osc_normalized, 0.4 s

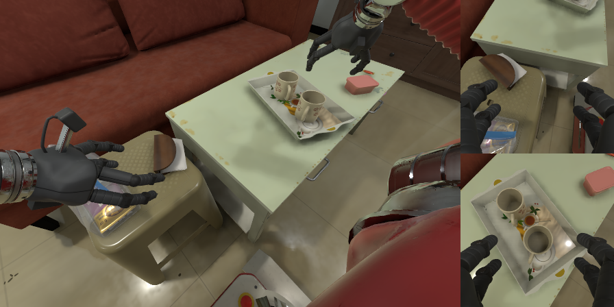R 433 -611 677, 30 -40 -87, -79 -61 0, 103, tips 19 -59 147, 18 60 147, -18 60 147, -18 -60 147. L 520 -42 627, 14 -63 -76, -98 -21 0, 104, tips 18 60 147, 18 -60 147, -18 -59 147, -18 60 147. Camera 253 -51 927, 45 -42 -79, -68 -73 0

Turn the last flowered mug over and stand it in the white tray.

done
